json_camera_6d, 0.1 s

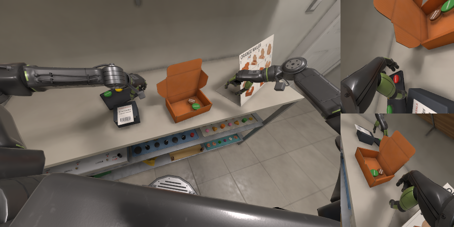R 323 -124 593, -21 45 87, -82 -56 9, 29, tips 15 16 124, 15 77 125, 6 43 74, -10 41 66, -22 39 59. L -172 -113 605, -25 39 89, -52 72 -46, 70, tips 15 -4 125, 24 -89 125, 6 -89 125, -10 -41 66, -21 -39 59. Base. Head 8 54. Camera 1411, 0 -59 -81
{"right": {"position": [0.323, -0.124, 0.593], "rotation": [-0.527, 0.694, -0.491, -0.824, -0.559, 0.094], "gripper": 0.029, "thumb": [0.015, 0.016, 0.124], "index": [0.015, 0.077, 0.125], "middle": [0.006, 0.043, 0.074], "ring": [-0.010, 0.041, 0.066], "little": [-0.022, 0.039, 0.059]}, "left": {"position": [-0.172, -0.113, 0.605], "rotation": [0.820, 0.572, -0.020, -0.516, 0.724, -0.458], "gripper": 0.070, "thumb": [0.015, -0.004, 0.125], "index": [0.024, -0.089, 0.125], "middle": [0.006, -0.089, 0.125], "ring": [-0.010, -0.041, 0.066], "little": [-0.021, -0.039, 0.059]}, "base": [0.000, 0.000, 0.000], "head": [0.141, 0.935]}

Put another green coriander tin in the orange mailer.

{"right": {"position": [0.323, -0.123, 0.592], "rotation": [-0.527, 0.694, -0.491, -0.824, -0.559, 0.094], "gripper": 0.029, "thumb": [0.015, 0.016, 0.124], "index": [0.015, 0.077, 0.125], "middle": [0.006, 0.043, 0.074], "ring": [-0.010, 0.041, 0.066], "little": [-0.022, 0.040, 0.059]}, "left": {"position": [-0.200, -0.148, 0.632], "rotation": [0.825, 0.565, 0.006, -0.498, 0.733, -0.464], "gripper": 0.071, "thumb": [0.015, -0.004, 0.125], "index": [0.024, -0.089, 0.125], "middle": [0.006, -0.089, 0.125], "ring": [-0.010, -0.041, 0.065], "little": [-0.021, -0.040, 0.059]}, "base": [0.000, 0.000, 0.000], "head": [0.140, 0.935]}
